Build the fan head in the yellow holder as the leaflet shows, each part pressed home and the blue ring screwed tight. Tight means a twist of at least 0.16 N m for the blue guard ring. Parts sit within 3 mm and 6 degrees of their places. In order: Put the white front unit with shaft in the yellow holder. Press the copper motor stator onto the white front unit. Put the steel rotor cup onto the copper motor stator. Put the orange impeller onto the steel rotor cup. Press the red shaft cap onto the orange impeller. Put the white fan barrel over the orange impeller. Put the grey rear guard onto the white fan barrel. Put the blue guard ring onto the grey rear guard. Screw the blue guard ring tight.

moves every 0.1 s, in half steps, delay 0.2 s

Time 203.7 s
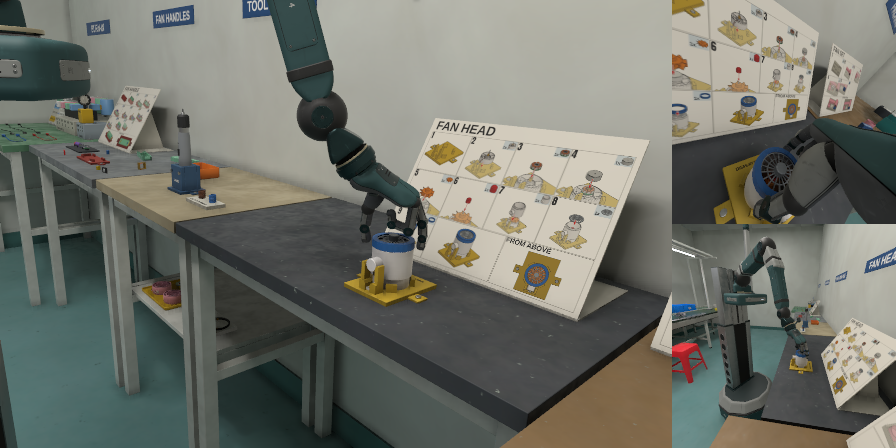C517 R529565452499599513599502487051t516501624i515592626m507543569e463433444

R496502512446420486500
R493504509455436483500
R494502507468454482500
R495500504481476490500
hold
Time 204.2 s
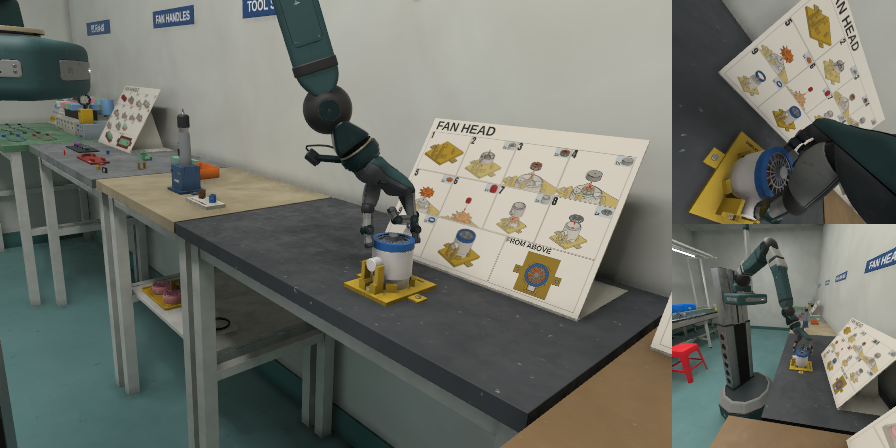C517 R529565453516594469585503552052t515501624i515592626m507543574e463433448

hold
Rt500505500i500496500
R502500499503504501500
R502500499506510504500t500505500i500496500
R503500497512518508500t499500500i500496500
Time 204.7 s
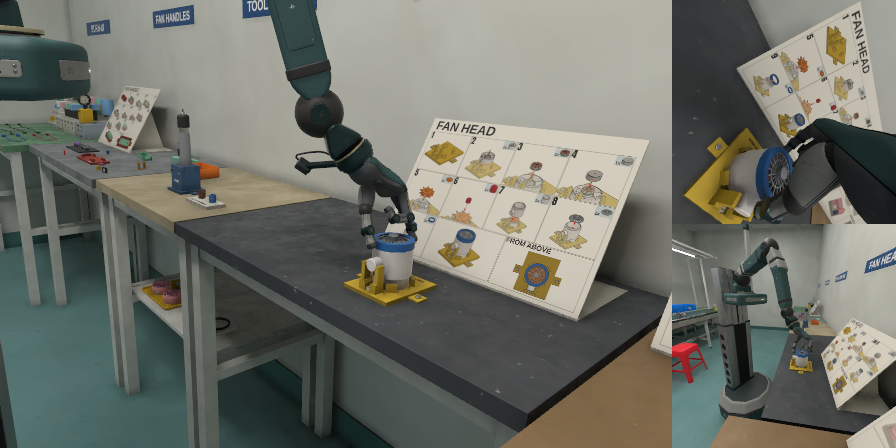C517 R529565453521592465582503557051t515502624i515592626m507543574e463433448

R505498496524534512500t500499500i500495500
R506498493538554516500t501504500i500497500
R505500490551572515500t501511500i500494500m500500498
R502500489558586512500t501516500i500489500m500500497
R499502487561590503500m500500497
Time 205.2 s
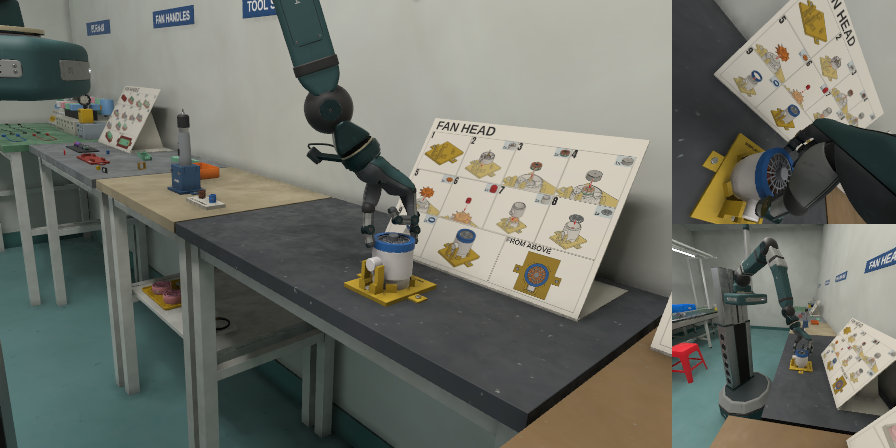C517 R529565453505598480594502535046t515504624i516587625m507543574e463432447

R497504486562586494500t501514500i500486500m500500497
R493504488551570487500m500500497
R493504492539550485500m500500497
R496504495522526491500t501513499m500500497
hold
